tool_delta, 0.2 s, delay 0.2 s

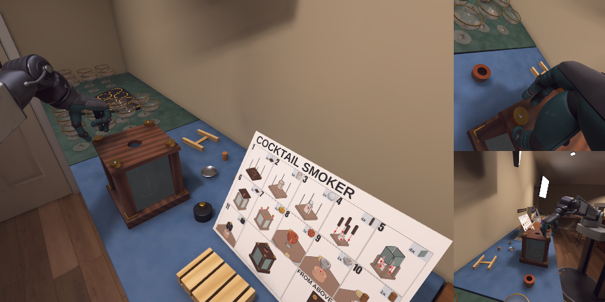R -377 363 640, 0 100 0, 38 0 93, 41, tips 15 20 122, 24 76 123, 7 76 123, -9 31 78, -18 32 70. Base. Camera 1457, -1 56 83, 100 2 0

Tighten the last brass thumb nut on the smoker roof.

R501499515500501500501t500500500i500500500m500500500r500500499l500500501 B500500500
